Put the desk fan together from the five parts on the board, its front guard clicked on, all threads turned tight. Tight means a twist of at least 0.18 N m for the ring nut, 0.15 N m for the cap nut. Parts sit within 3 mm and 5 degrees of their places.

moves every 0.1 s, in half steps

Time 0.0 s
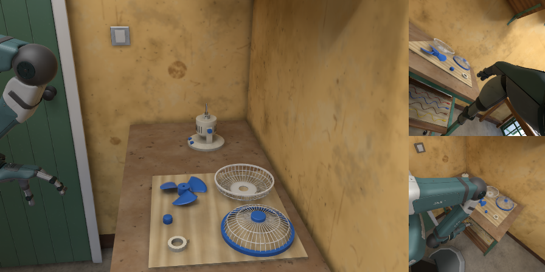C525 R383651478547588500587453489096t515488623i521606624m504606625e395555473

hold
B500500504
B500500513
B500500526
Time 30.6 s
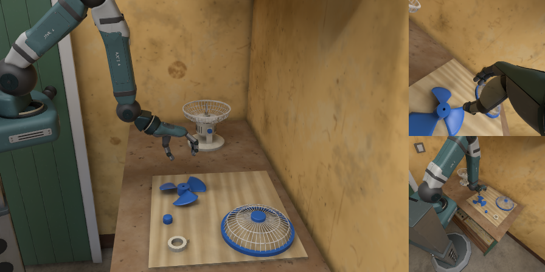C525 R477647531525597502597475506058t515510624i524583625m507584625e420517525

R501526360497532515500
R500526358499534517500
R500526358500534516500
R500524355500532516500
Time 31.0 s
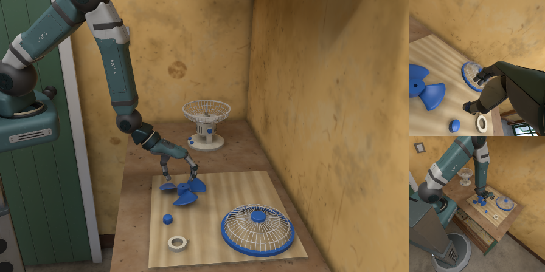C525 R476652507515599499598485486058t515510624i524583625m507584625e421518510

R500524355502532517500
R498526357503532516500
R499530361505530515500
R499538388502522511500
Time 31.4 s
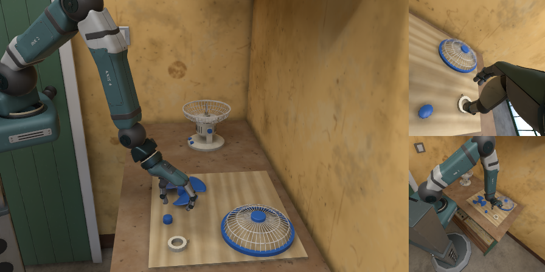C525 R475658477503600500593497462058t515510624i524583625m507584625e420522496

R498546420501514507500
R498544457500508503500
R500532482
R499518496
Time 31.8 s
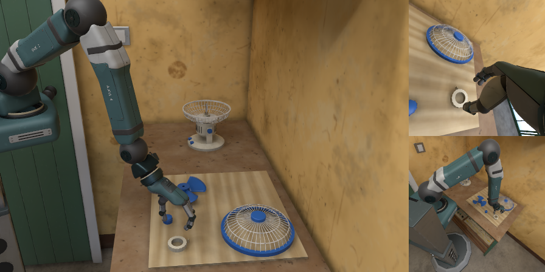C525 R475666469500600500591500458058t515510624i524583625m507584625e423529489

hold
R499500498
hold
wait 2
R502512499
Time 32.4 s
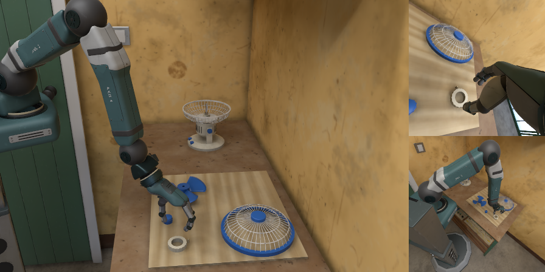C525 R475666469501600500591499458058t515510624i524583625m507584625e423530489

R503524500501500502500
R503540500
R503546500
R502548499
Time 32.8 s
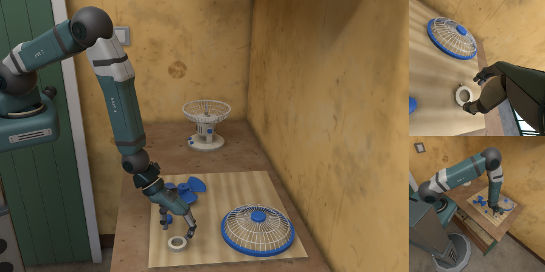C525 R475675469500600500591500458058t515510624i524583625m507584625e427536487

R500542500
R500538500
R500536500
R500530500
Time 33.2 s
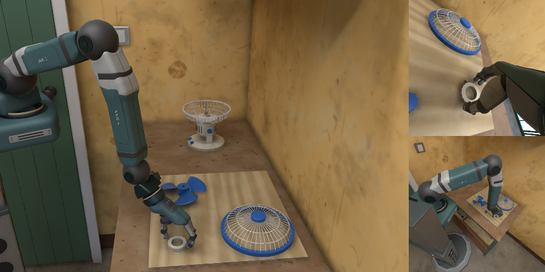C525 R476682469500600500591500458058t515510624i524583625m507584625e430543486

R499522498
R500512500
R500504500
hold
Rt500506500i500495500m500495500
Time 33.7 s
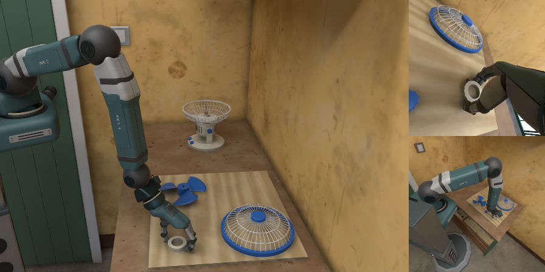C525 R475685469500600500591500458058t515510624i524583625m507584625e431546485

hold
Rt500506500i500495500m500495500
Rt500504500i500495500m500495500
Rt500499500i499500500m500495500
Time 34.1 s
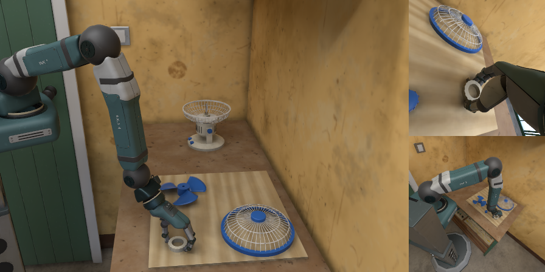C525 R475685469500600500591500458049t515515624i524579625m507579625e431546485

Rm500495500
Rt500505500i500498500m500499500
Rt501514498i500493499m500497499
Rt501522497i500490499m499494498
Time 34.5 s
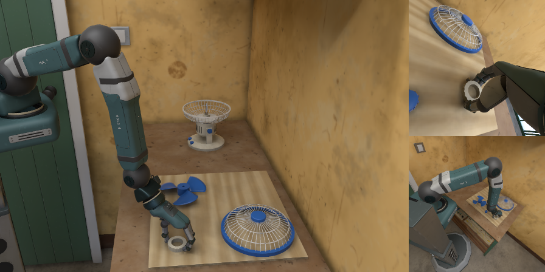C525 R475685469500600500591500458047t515515624i524578625m507577625e431546485

Rt501520496i499490498m499492497
Rt501520496i499488498m500490497
hold
Rm500490498
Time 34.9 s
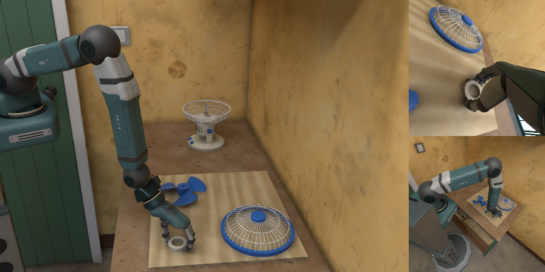C525 R475685469500600500591500458045t515517624i524577625m506576625e431546485

Rt502520496
hold
R500498500
R500492500
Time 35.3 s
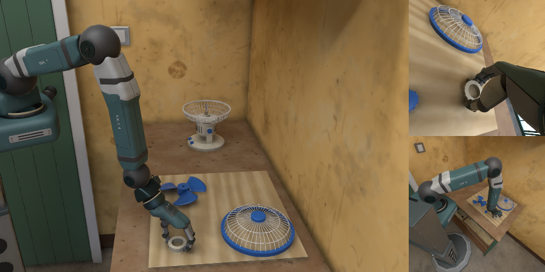C525 R475685469500600500591500458044t515517624i525577625m506576625e431546485

R500482500
R500462500
R500444500
R500420503
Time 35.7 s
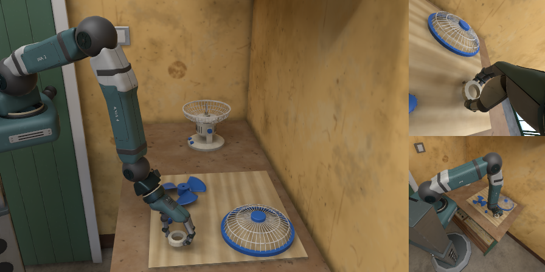C525 R475678469500600500591500458044t515517624i525577625m506576625e428540486

R502404509500498500500
R505404533500492500500
R509416563500486500500
R514438599501478502500
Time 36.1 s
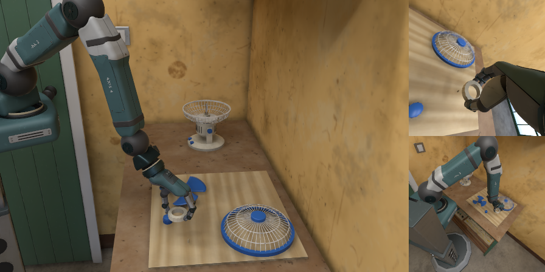C525 R476661473500600500592500461044t515517624i525577625m506576625e421524494

R517458628501470502500
R519470642500468500500
R518474648500466500500
R520474649501466502500
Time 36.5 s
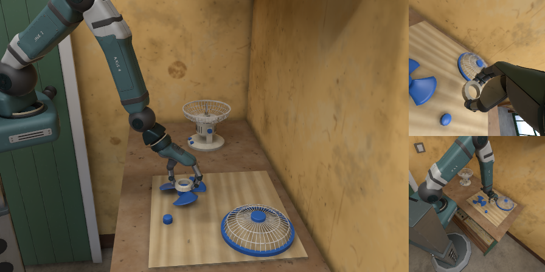C525 R480652501500600499599500483044t515517624i525577625m506576625e419517508

R518474650501466502500
R519472652502468499500
R518474650502468499500
R519472652501468502500
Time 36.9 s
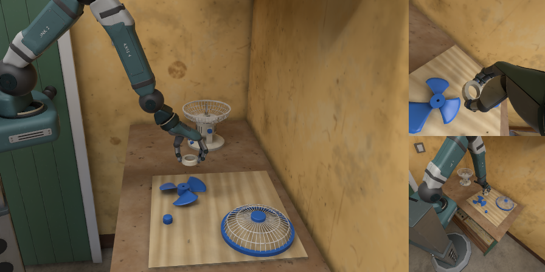C525 R483646530500600499600500507044t515517624i525577625m506576625e417514523

R519472652501468502500
R519472652502470499500
R518474650502472499500
R517474649503474500500
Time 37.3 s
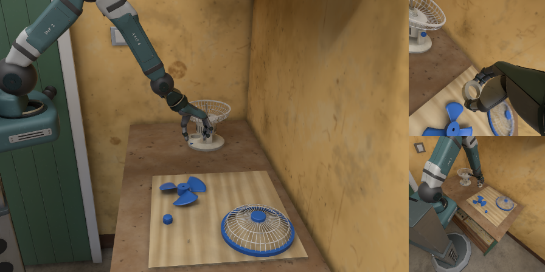C525 R487641556500600499597500526044t515517624i525577625m506576625e415514535

R518474650501474502500
R518474650500474500500
R517474652502476499500
R514476649502478499500
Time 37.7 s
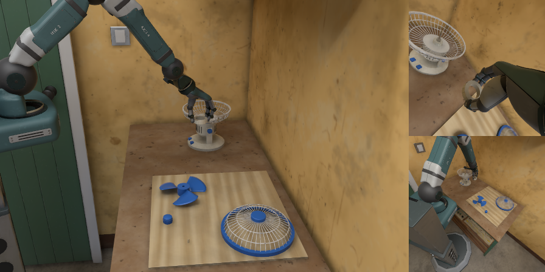C525 R492635589499600499589501545044t515517624i525577625m506576625e414517547

R515478647502478499500
R517482649502480499500
R517484649502482499500
R517486649502482499500
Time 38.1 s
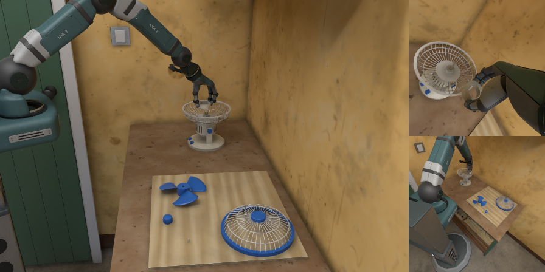C525 R495631619499600499582501557044t515517624i525577625m506576625e415526559

R516492642502484499500
R512510613502488499500t503520496i497488498
R508526577502492499500
R504532539
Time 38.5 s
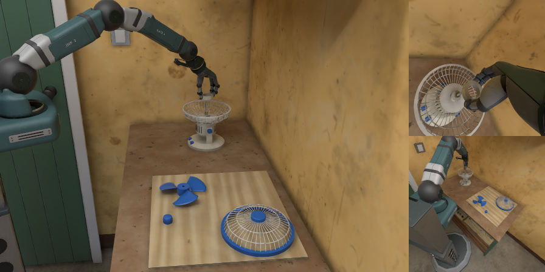C525 R498632642499600499576501565045t516517624i523577625m506576625e418541569

R502526514
R500514503
R500506500
hold
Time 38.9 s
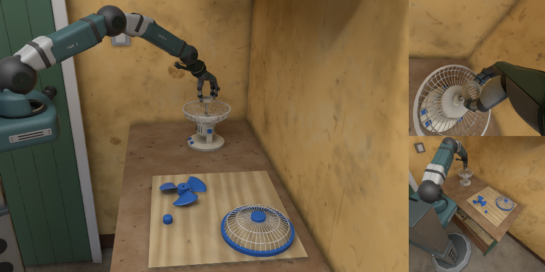C525 R498636644500600500576500565045t517517624i523577625m506576625e419544571

Rt500521496
hold
hold
hold
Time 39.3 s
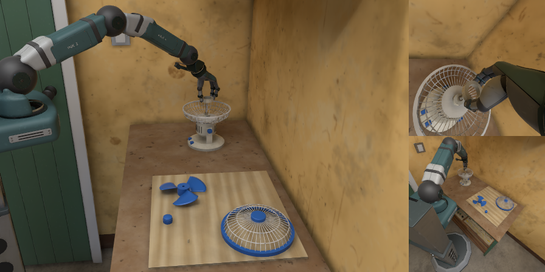C525 R498636644500600500576500565045t516517624i523577625m506576625e419544571

R497504497
R496512495
R496528495
R497546497
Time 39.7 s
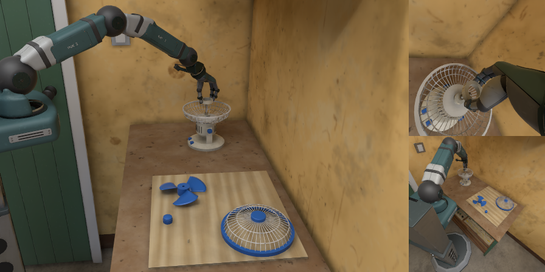C525 R498638643500600500576500565045t516517624i523577625m506576625e419545571

R499556498
R500556500
R500548500
R500538500
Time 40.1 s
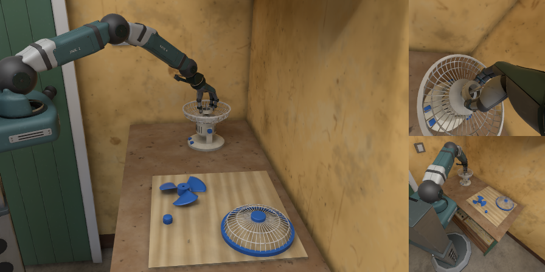C525 R498649643500600500576500565045t516517624i523577625m506576625e420552572

R500524500
R500514500t500521496i499489499m501491498
R500506500
R499502498
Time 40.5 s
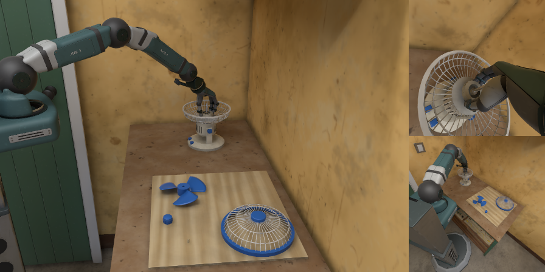C525 R498653643500600500576500565045t516517624i523577626m507576625e421554573

hold
hold
R500502497511520509500t500510499i499494499m500495499
R503502495526544518500t501500500i500499500m500499500
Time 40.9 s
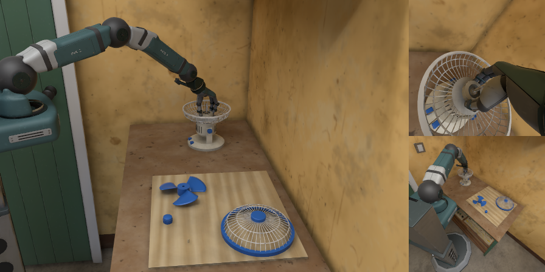C525 R498653643496600505581500558045t515516624i523577626m507576625e421554572

R503502492545566525500t501499500i500501500m500501500
R501504489561578525500i500501500
R500504487564572519500t500498500i500503500m500503500
R498504489552550511500t500497500i500504500m500503500
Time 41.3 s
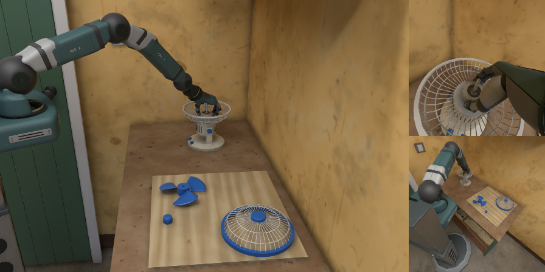C525 R498653643494588547599500513050t516514624i524580626m507579625e421550570

R499500496513512502500m500503500
R501498504471474496500i500501500
R502496511442440484500
R500496513433418473500
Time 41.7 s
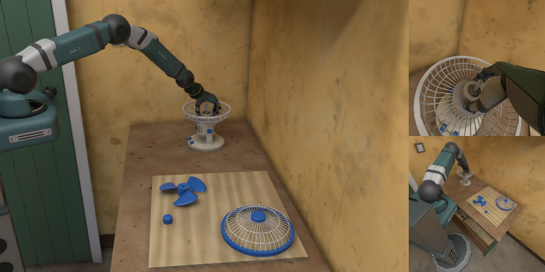C525 R498653643492595531596499528054t516512624i524582626m507581625e421551571

R498494513436408465500
R492498509442404457500
R488500508452404447500m499500500
R485504505459408437500t500504500i500495500m499496500
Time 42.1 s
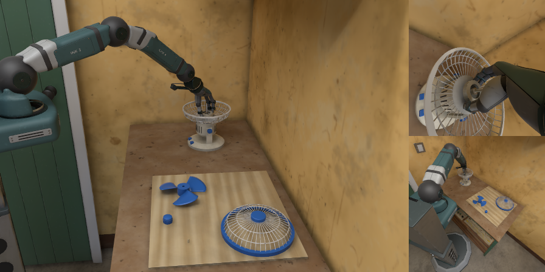C525 R497653644522597488550499586054t516512624i524582626m507581625e420553574

R487502500471424438500t500505500i500498500m500498500
R489504499481446450500t499504500i500496500m500497500
R499500498495488488500t499503500i500499500
R507498502508528528500t500507499i500497499m500496499
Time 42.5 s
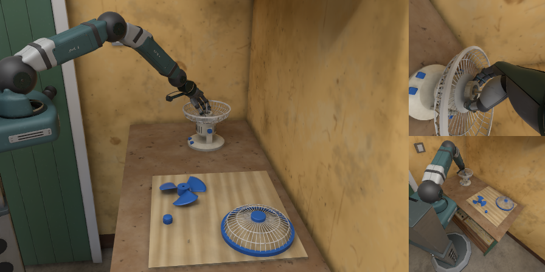C525 R497653644546588488526500596048t515515625i524578626m506579626e418550574

R513496500523562554500t500509499i500496499m500496499
R514496498533582564500
R513498494544594560500t501509499i499495500m500496500
R511500491551596551500t501508499i499496500
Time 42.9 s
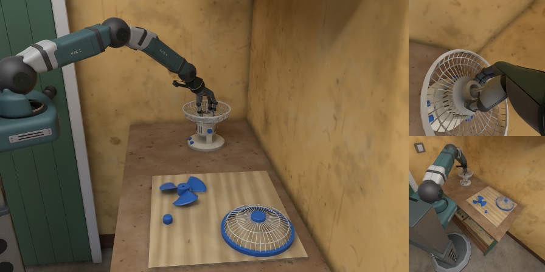C525 R497653643501600500575500566046t515516624i524577625m506577625e421554573

R507502489561596540500t501507500i499497500m500497500
R504504486569590531500t501505500i499498500m500498500
R500504487566574522500t500502500i500499500m500499500
R498504489553552513500t500499500i500501500m500501500
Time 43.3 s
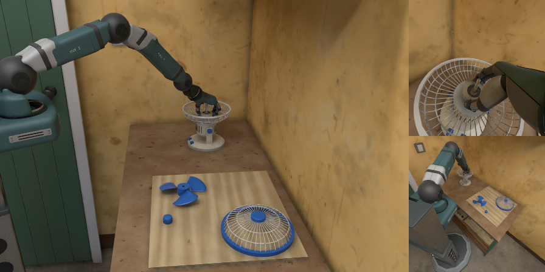C525 R498653643494589546599500513047t515516625i524578626m506578625e421550570

R500500497513512502500t500497500i500503500m500503500
R501498504472474495500t500497500i500503500m500503500
R502496511442440484500
R500496513431418475500
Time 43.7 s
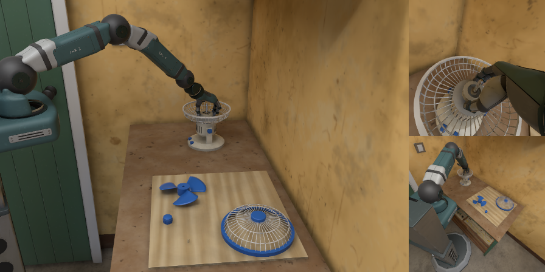C525 R498653643492597525593499536053t515513625i524581626m507581625e421551571

R496496511436408465500m500501500
R492498509442404457500
R488500508452404447500
R485504505459408437500t500501500m500499500
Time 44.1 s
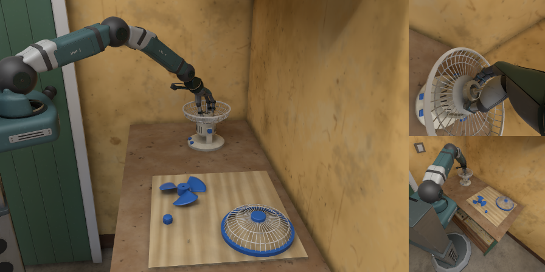C525 R497653644522597488550499586053t515513625i524581626m507581625e420554574

R487504500471424438500t500505499i499498499m500497499
R489502499481448450500t500504500i500496500m500496500
R499500498495488488500t500503500i500498500m500498500
R506498500508528528500t500506500i500497500m500497500
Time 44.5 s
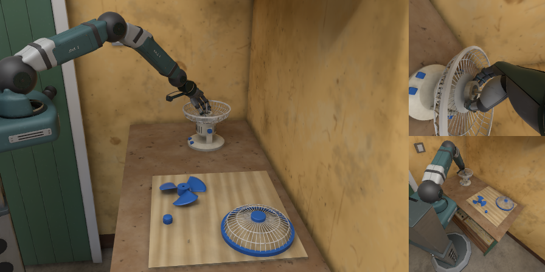C525 R497653644546588488526500597048t515515624i524578626m507579625e418550574

R513498500523562554500t500508499i499497499m500496499
R514498498533584564500t501508499
R512498495544594560500t501509499i500496500m500494499
R509498492551596551500t502508499
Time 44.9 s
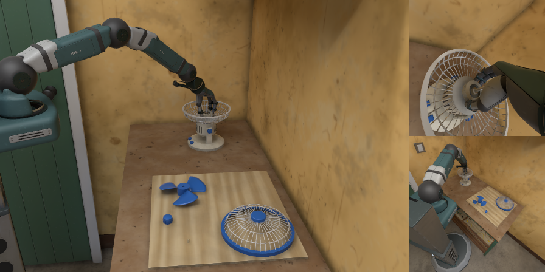C525 R498653643501600500575500566046t514517624i524577625m507578625e421554573

R507500489561596540500
R502502487569592531500t502505500i500498500m500497500
R500504487565574521500t501502500i499500500m500499500
R497504490552552511500t500499500i500502500m500502500
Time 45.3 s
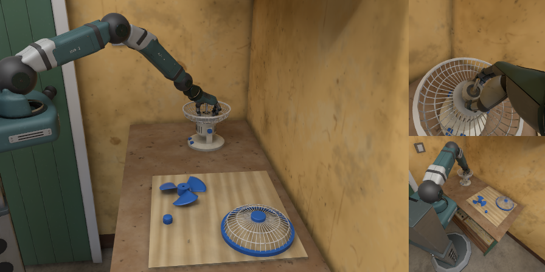C525 R498653643494589546599500513047t514516624i524577626m506578625e421550570

R499502498513512502500t500497500i500504500m500504500
R502498506472474495500
R502496511444440484500
R500496513434418475500t501499500
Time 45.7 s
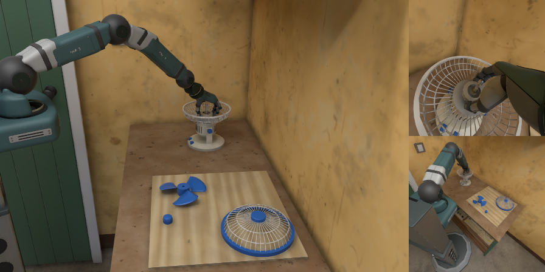C525 R498653643492597525593499536053t514513624i524581626m507581625e421551571

R495496512436408465500t501499500
R492498509442404457500
R488500508450404445500
R487504503459408437500t501504500i500496500m500496500
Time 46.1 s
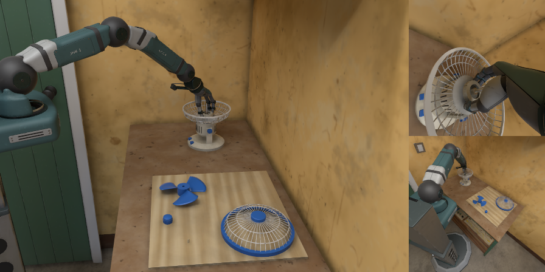C525 R497653644522597488550499586053t514513624i524581626m507581625e420554574

R487504500471424438500i500498500m500498500
R489502499481448450500i500497500m500496500
R497502500495488488500t500503500m500499500
R506498500508526528500t500506499i499495499m500498499
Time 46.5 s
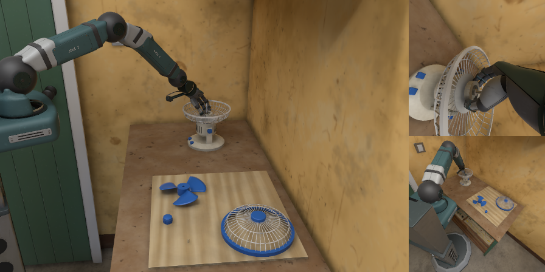C525 R497653644546588488526500596048t515515625i524579626m506578625e418550574

R513498500523562554500t500508499i499495499m500497499
R516496497533584564500
R513496494544594560500t501509499i499494500m500496500
R511498491551596551500t501508499
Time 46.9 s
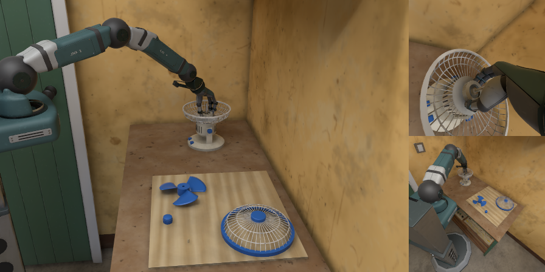C525 R498653643501600500575500566046t514517624i524578626m507577625e421554573

R505500488562596539500m500497500
R501502486569590531500t501505500i500497500m500498500
R500504487566574522500t501502500i500499500m500499500
R498504489556554513500t500499500i500501500m500501500
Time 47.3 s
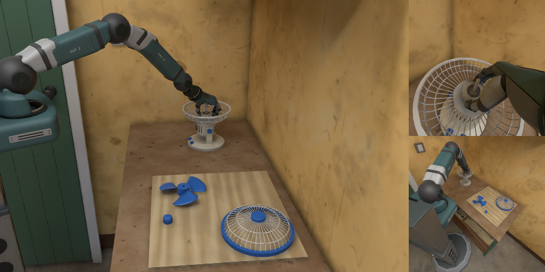C525 R498653643494588546599499513047t514516624i524578626m507578625e421550570

R498502494534530505500t500497500i500504500m500503500
hold
R500502500
Rt501498500
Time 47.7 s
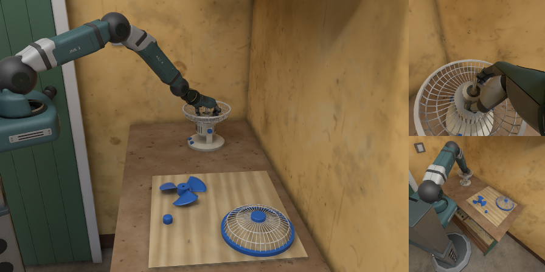C525 R497653643498583556600500504052t514514624i524581626m507581625e421550570

hold
hold
R503498503479482497500
R504496507457462492500
R502494511439438484500
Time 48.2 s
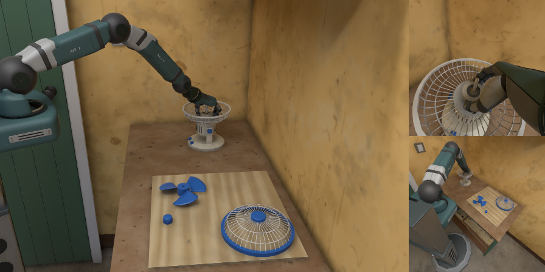C525 R498654643494590543599499517054t515512624i524582626m507581625e422550570

R499494514432420476500i500500499
R495496512436408465500
R491500511442404457500
R488500508450404445500
